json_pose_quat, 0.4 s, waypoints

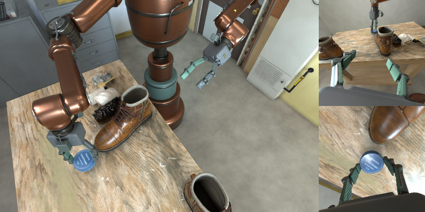R 462 -824 71, 14 -11 -98, 61 79 0, 83. L 538 -312 197, -5 -89 -45, -89 25 -38, 109. Camera 835 -751 728, -44 38 -81, 67 74 -1
{"right": {"position": [0.462, -0.824, 0.071], "rotation": [0.085, 0.321, 0.943, -0.029], "gripper": 0.083}, "left": {"position": [0.538, -0.312, 0.197], "rotation": [0.290, 0.434, -0.734, 0.434], "gripper": 0.109}}

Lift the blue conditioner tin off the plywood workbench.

{"right": {"position": [0.515, -0.689, 0.139], "rotation": [0.086, 0.156, 0.984, -0.013], "gripper": 0.073}, "left": {"position": [0.536, -0.356, 0.165], "rotation": [0.332, 0.502, -0.621, 0.502]}}
